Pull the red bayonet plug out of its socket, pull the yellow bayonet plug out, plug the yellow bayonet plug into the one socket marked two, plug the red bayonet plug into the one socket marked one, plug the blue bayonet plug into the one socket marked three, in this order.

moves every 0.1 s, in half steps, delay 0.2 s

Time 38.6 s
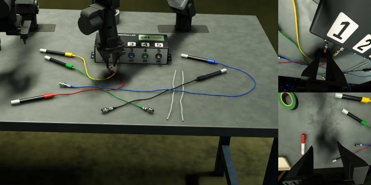C533 R408666578500600503600499507075 L484688583517597483594489533020

L505516499
L506512501502500497480
hold
hold
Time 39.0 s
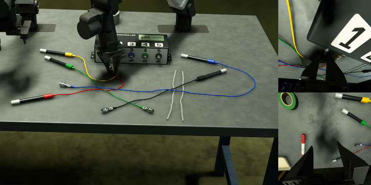C533 R408666578500600503600499507075 L485690582518597482593489534018

hold
hold
hold
L496490502502508501500
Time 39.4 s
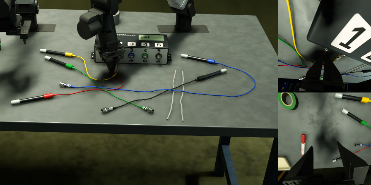C533 R408666578500600503600499507075 L485690582518597482593489534008

L488470504500518504500
L483466501498526511500
L476470502496532514500
L470474503497536517500
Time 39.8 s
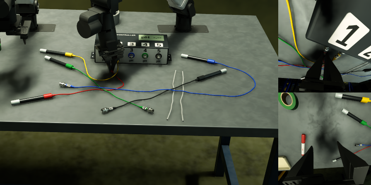C533 R408666578500600503600499507075 L483688583515597482596490527008

L471474506497536517500
L475482511497526512500
L482488515499516509500
L488494512500508504500
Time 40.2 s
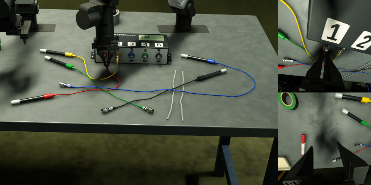C533 R408666578500600503600499507075 L479684584501598479600500504008

hold
L496494502
L496494502498502503500
hold
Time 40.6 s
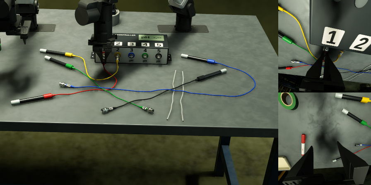C533 R408666578500600503600499507075 L477684585499598479600501500008

hold
hold
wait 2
L493490503501502503500
L492490505501500503500
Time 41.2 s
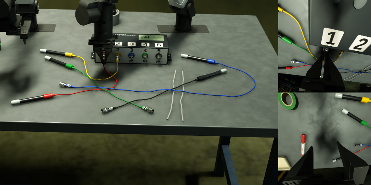C533 R408666578500600503600499507075 L477684586499598479600501500008

L491490504
L491492504500500504500
L493492503
L496494502501500503500
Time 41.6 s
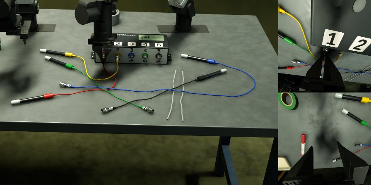C533 R408666578500600503600499507075 L477684586498598480600502500008

hold
hold
hold
L496492500
hold
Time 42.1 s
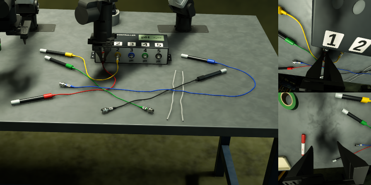C533 R408666578500600503600499507075 L477684587498598480600502500008

hold
L496494502
L495496504499498502500
L497498505
L499498506
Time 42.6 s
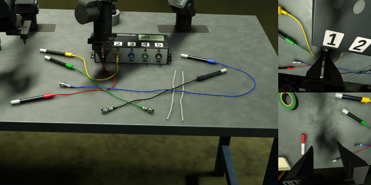C533 R408666578500600503600499507075 L476684587498598480600502500008

L500494512502500501500
L500492516504502500500
L503492523505502499500
L502492527508502498500
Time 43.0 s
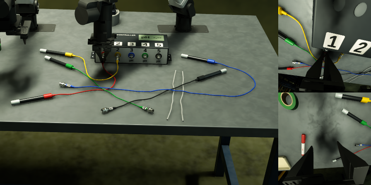C533 R408666578500600503600499507075 L476684587497598480600503501008

L504492533511502497500
L504492535
L503492537
hold
